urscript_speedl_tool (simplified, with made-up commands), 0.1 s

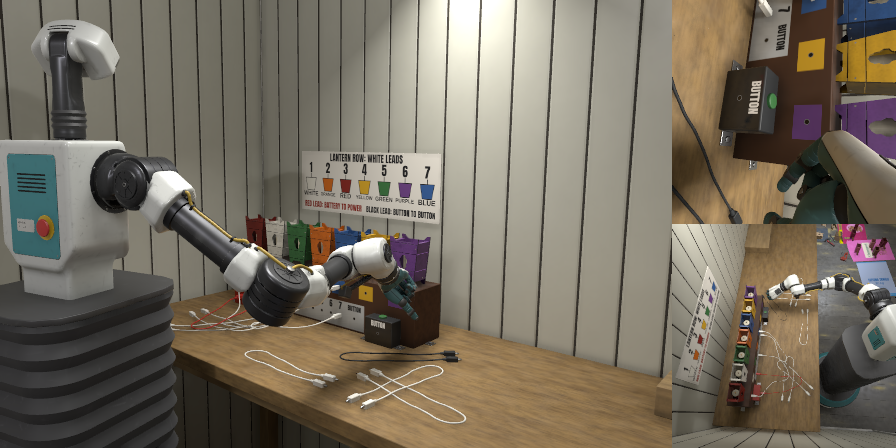R 185 418 1392, 64 77 4, -11 4 99, 11, tips 15 28 124, 15 66 126, 7 43 74, -10 40 66, -21 39 59. Base. Camera 530, 0 14 99, 100 0 0

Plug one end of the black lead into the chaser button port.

speedl(in_tool([-0.046, -0.059, 0.213, 0.12, 0.03, 0.26]), a=5)
rq_move(226)
set_thumb([0.000, 0.000, 0.000])
set_index([0.000, 0.000, 0.000])
set_middle([0.000, 0.000, 0.000])
set_ring([0.000, 0.000, 0.000])
set_little([0.000, 0.000, 0.000])
set_base([0.000, 0.000, 0.00])
